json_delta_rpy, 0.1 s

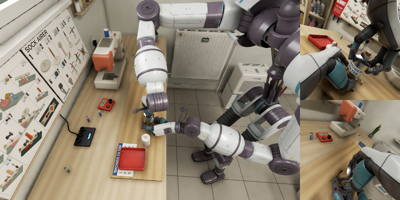R 572 -97 105, 0 0 -100, -4 -100 0, 49, tips 24 19 153, 30 88 154, 5 90 154. L 563 -85 41, 39 -80 -46, -90 -44 -1, 32, tips 22 -23 153, 21 -95 154, 8 -56 79. Camera 701 465 850, -17 -66 -74, -97 23 1

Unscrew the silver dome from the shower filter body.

{"right": {"position": {"x": 0.0, "y": 1.1, "z": 0.0}, "rotation": {"roll": 0.3, "pitch": 0.0, "yaw": 11.7}, "grip": 0.29}, "left": {"grip": 0.14}}
